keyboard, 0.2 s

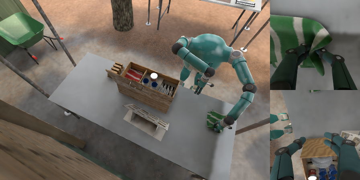R 503 1071 596, -2 100 -5, -46 -6 -89, 50, tips 0 -34 145, 12 33 146, -12 33 147. L 716 1363 339, -1 100 -1, -45 -1 -90, 2, tips 0 8 144, 12 -10 146, -12 -12 146. Base. Camera 1382, -3 87 49, 100 3 0

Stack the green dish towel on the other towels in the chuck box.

L> r7 w1 x2
